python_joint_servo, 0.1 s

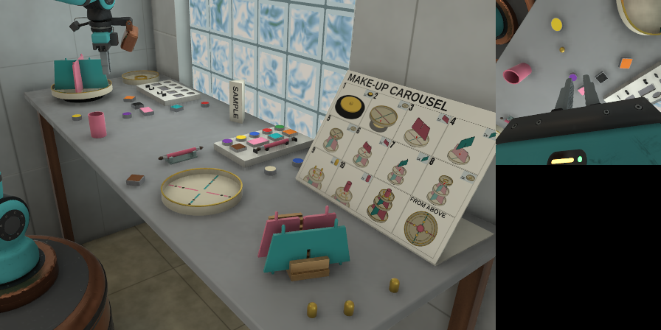R joints -8 -9 113 1 75 58, 557 73 153, 0 1 -100, 77 64 1, 19. Base. Camera -443 -1094 516, 76 48 -43, 54 -84 0
arm.servo_j([-0.142, -0.149, 1.978, 0.011, 1.307, 1.018])
arm.gripper.move(0.019)
base.move(0.000, 0.000, 0.000)

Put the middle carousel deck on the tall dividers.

arm.servo_j([0.013, -0.206, 2.052, 0.000, 1.293, 0.870])
